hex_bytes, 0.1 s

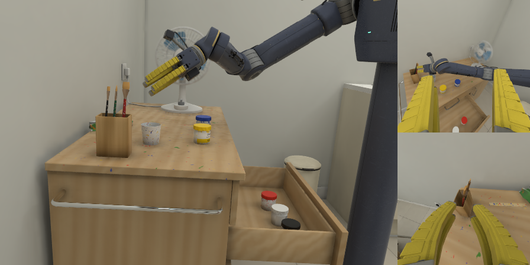R -134 95 899, -75 52 -40, -24 35 91, 35. L 287 -188 931, -73 25 63, 57 -29 77, 110. Camera 1060, 1 24 97, 100 -5 0

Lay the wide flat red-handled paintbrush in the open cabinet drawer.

80880580B800800800B18800800800800800800002
